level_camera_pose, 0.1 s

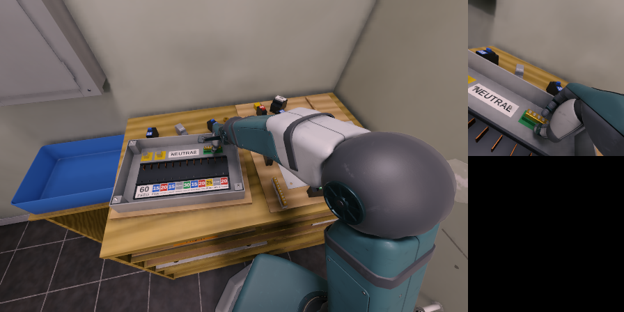R -78 547 467, -30 95 -1, -8 -1 100, 9, tips 15 30 124, 15 64 125, 7 44 65. Base. Head 29 53. Camera 597, 0 79 61, 100 0 0
R480637367470595499492499600009t500500500i500500500m500500500 B500500500 E500500

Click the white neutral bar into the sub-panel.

R480637367470595499492499600010t500499500i500501500m500500507
